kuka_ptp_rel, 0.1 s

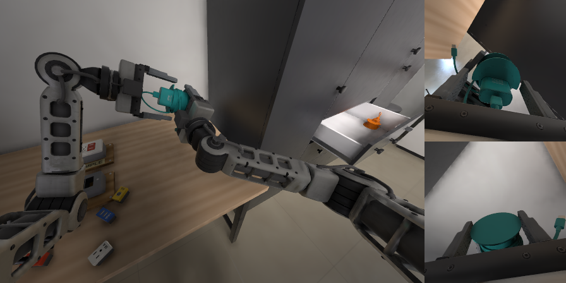R joints 58 9 -77 104 -27 -58 15, 513 132 420, 87 49 9, -15 43 -89, 78. L joints 37 26 2 113 -105 92 94, 491 163 439, 47 -76 -45, 58 -12 81, 92. Torso joints 445. Base. Head 6 42. Camera 123 8 625, 74 7 -67, 10 -100 0

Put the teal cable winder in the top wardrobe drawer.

R: PTP_REL {A1 2.32, A2 0.87, A3 0.34, A4 0.60, A5 7.19, A6 0.56, A7 -2.79}
R: GRIP(68.0)
L: PTP_REL {A1 0.11, A2 1.29, A3 -0.97, A4 0.02, A5 0.67, A6 -1.17, A7 -11.45}
